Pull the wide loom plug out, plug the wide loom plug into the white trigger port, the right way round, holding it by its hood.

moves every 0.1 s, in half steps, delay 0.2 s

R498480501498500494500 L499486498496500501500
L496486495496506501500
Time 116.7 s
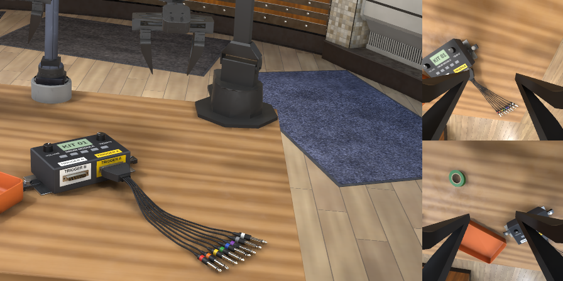C524 R411590560499600500599501512066 L489595542501600501599499511066

L489486489497518503500
L479488480495540504500
L472494472496562506500
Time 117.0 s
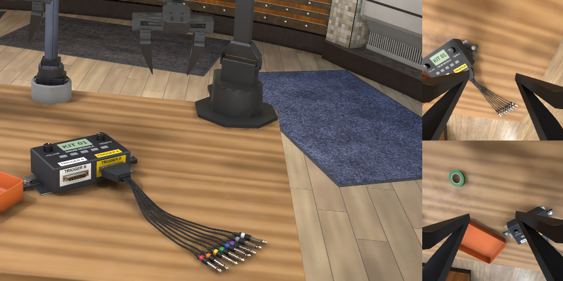C524 R411590560499600500599501512066 L489595542501600501600499510066

L461502462494588507500
L453510452493608509500
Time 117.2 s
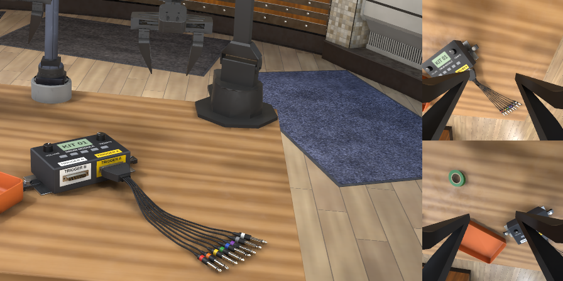C524 R411590560499600500599501512066 L488595541500600501600500498066

L445518442493622509500
L440526436494630511500
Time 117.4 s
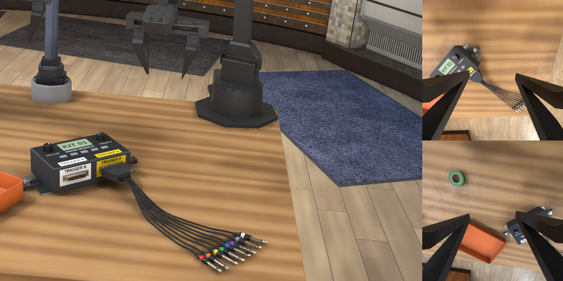C524 R411590560499600500599501512066 L486596538499600501596501471066

L439534434494632511500
L442544435494632511500
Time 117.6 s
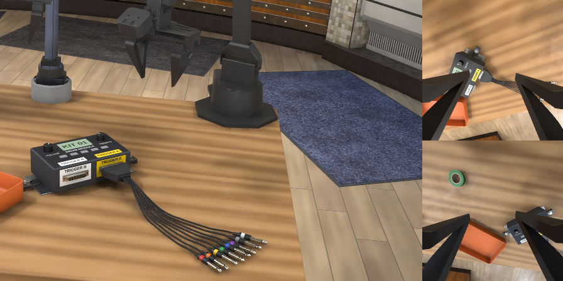C524 R411590560499600500599501512066 L482599534497600501578503438066

L447552442492630512500
L452560450492632512500
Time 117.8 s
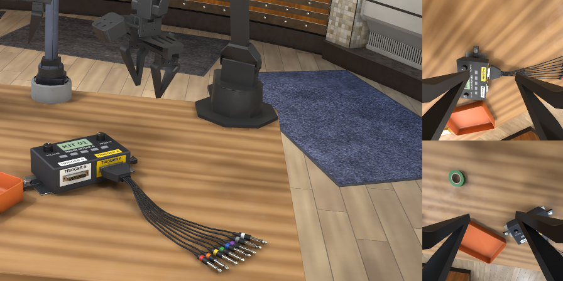C524 R411590560499600500599501512066 L477603529495600503548505413066

L458562461494628511500
L465562471494626511500
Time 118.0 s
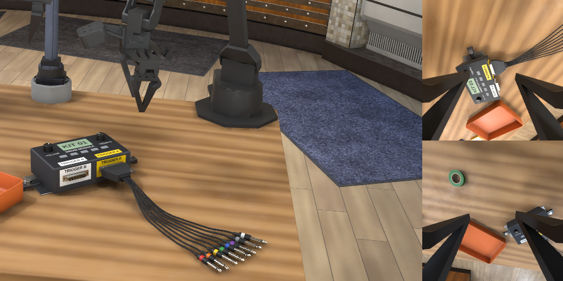C524 R411590560499600500599501512066 L473610523493600505501505400066

L472558483496612510500
L481556495497596510500
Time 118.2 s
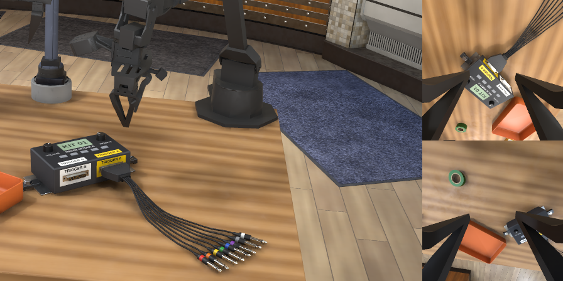C524 R411590560499600500599501512066 L471615522493600507472504404066

L486548501498572507500
L489540504500550504500
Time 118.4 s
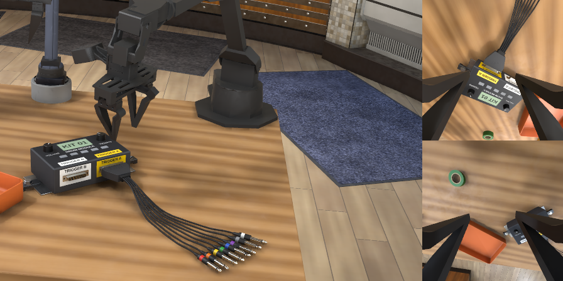C524 R411590560499600500599501512066 L469621521493599509442503418066

L491528506499528503500
L491516504
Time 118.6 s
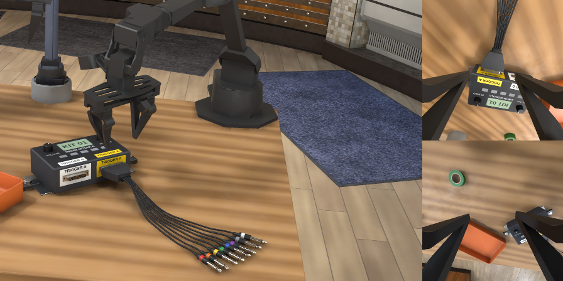C524 R411590560499600500599501512066 L468625521493599510427502432066

L494508502
L494502500499502503500
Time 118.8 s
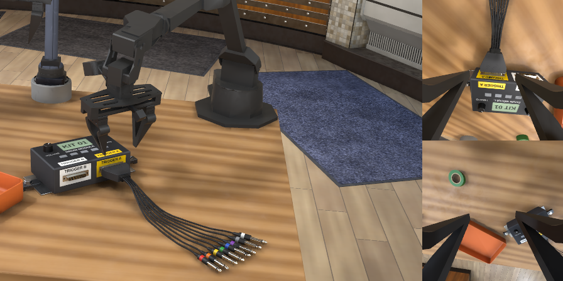C524 R411590560499600500599501512066 L468628521494599511422502438066

hold
L496494500
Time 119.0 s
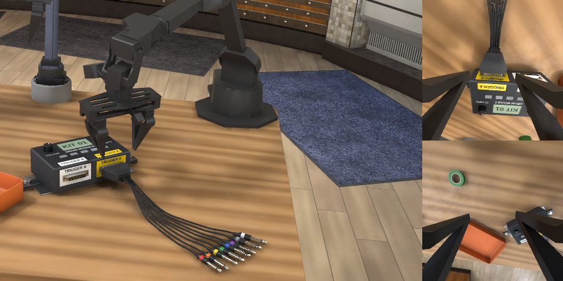C524 R411590560499600500599501512066 L468629521494599511421502438066

hold
L497498499
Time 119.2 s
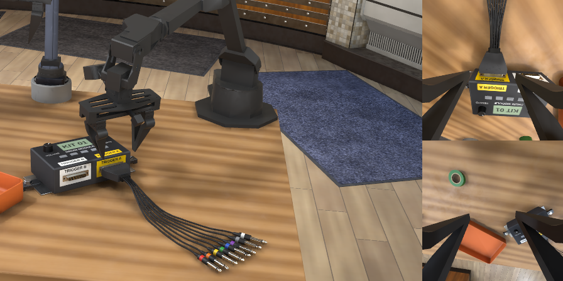C524 R411590560499600500599501512066 L468629521493599511421502439066

L498508501
L497520503
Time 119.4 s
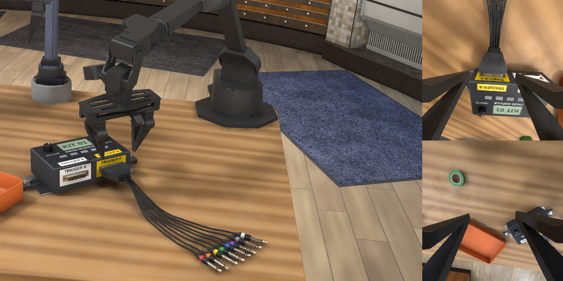C524 R411590560499600500599501512066 L468629521493599511421502439066

L495532504497500503500
L492538507
